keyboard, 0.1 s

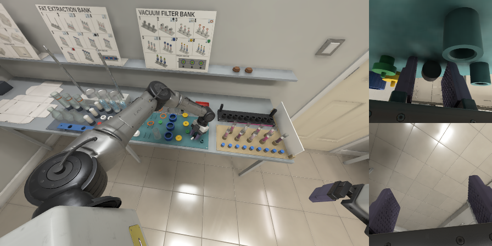R 329 315 -13, 0 100 0, 57 0 -82, 94. L 68 707 405, -38 86 -35, 67 0 -74, 36. Head 55 54. Camera 1514, 0 81 58, 100 0 0

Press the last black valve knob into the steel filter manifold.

L> x21
